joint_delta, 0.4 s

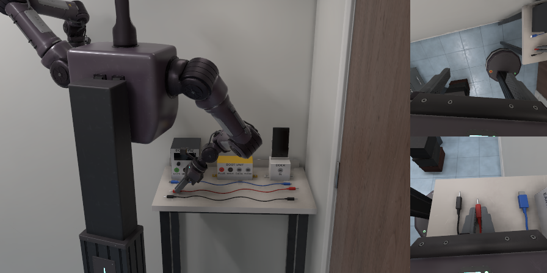R joints 30 22 -56 68 -67 -8 -3, 384 2 19, -23 60 -77, 94 35 0, 10. L joints 5 138 -4 116 -66 43 122, 374 415 452, 0 0 -100, 0 -100 0, 110. Torso joints 867. Base. Camera -1119 -699 874, 87 34 -35, 35 -94 -1

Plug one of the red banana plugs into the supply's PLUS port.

R416559561639572445625490 B500500500
